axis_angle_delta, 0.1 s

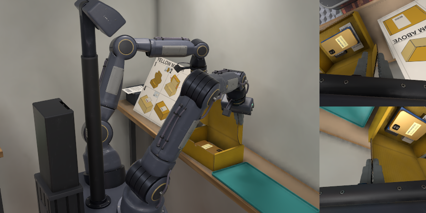R 543 -52 193, 38 26 -89, -56 83 0, 2. L 522 202 198, 1 0 -100, 45 89 1, 20. Base. Camera -553 -1352 939, 46 80 -38, 87 -50 -1

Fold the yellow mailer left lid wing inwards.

right position: -0.2 0.3 0.0; rotation: -0.05 0.18 -0.98 4.1; gripper: 0.0
left position: -0.5 -0.8 0.0; rotation: 0.00 0.01 -1.00 7.5; gripper: 2.0
base: 0.0 0.0 0.0
